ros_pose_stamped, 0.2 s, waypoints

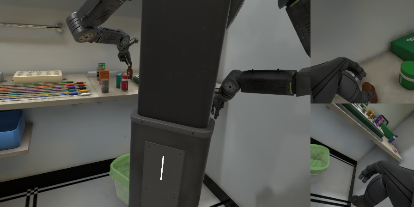R 259 -100 768, 0 0 -100, 91 42 0, 38, tips 13 14 104, 20 65 105, 6 65 105, -8 34 55, -18 33 50. L 511 447 894, 29 -28 -91, -70 -72 0, 34, tips 12 -16 104, 20 -63 106, 6 -63 105, -9 -34 55, -18 -32 50. Base. Camera -613 -113 1107, 89 30 -35, 34 -94 7
right_pose: {position: {x: 0.2593, y: -0.1003, z: 0.7677}, orientation: {x: -0.537, y: -0.843, z: 0.001, w: 0.002}}
right_gripper: {position: 0.0381}
right_thumb: {thumb_x: 0.0127, thumb_y: 0.0140, thumb_z: 0.1044}
right_index: {index_x: 0.0197, index_y: 0.0648, index_z: 0.1055}
right_middle: {middle_x: 0.0055, middle_y: 0.0646, middle_z: 0.1054}
right_ring: {ring_x: -0.0083, ring_y: 0.0336, ring_z: 0.0554}
right_little: {little_x: -0.0183, little_y: 0.0332, little_z: 0.0495}
left_pose: {position: {x: 0.5111, y: 0.4469, z: 0.8938}, orientation: {x: 0.906, y: -0.368, z: 0.194, w: 0.078}}
left_gripper: {position: 0.0338}
left_thumb: {thumb_x: 0.0123, thumb_y: -0.0163, thumb_z: 0.1041}
left_index: {index_x: 0.0196, index_y: -0.0626, index_z: 0.1056}
left_middle: {middle_x: 0.0057, middle_y: -0.0627, middle_z: 0.1053}
left_ring: {ring_x: -0.0086, ring_y: -0.0342, ring_z: 0.0551}
left_little: {little_x: -0.0182, little_y: -0.0325, little_z: 0.0504}
base: {forward: 0.0000, left: 0.0000, turn_left: 0.000}

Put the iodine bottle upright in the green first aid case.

right_gripper: {position: 0.0387}
right_thumb: {thumb_x: 0.0129, thumb_y: 0.0138, thumb_z: 0.1045}
right_index: {index_x: 0.0197, index_y: 0.0646, index_z: 0.1051}
right_middle: {middle_x: 0.0055, middle_y: 0.0643, middle_z: 0.1054}
right_ring: {ring_x: -0.0084, ring_y: 0.0340, ring_z: 0.0552}
right_little: {little_x: -0.0181, little_y: 0.0332, little_z: 0.0496}
left_pose: {position: {x: 0.5111, y: 0.4457, z: 0.8758}, orientation: {x: 0.906, y: -0.368, z: 0.194, w: 0.077}}
left_gripper: {position: 0.0339}
left_thumb: {thumb_x: 0.0124, thumb_y: -0.0162, thumb_z: 0.1041}
left_middle: {middle_x: 0.0056, middle_y: -0.0628, middle_z: 0.1052}
left_little: {little_x: -0.0179, little_y: -0.0324, little_z: 0.0504}
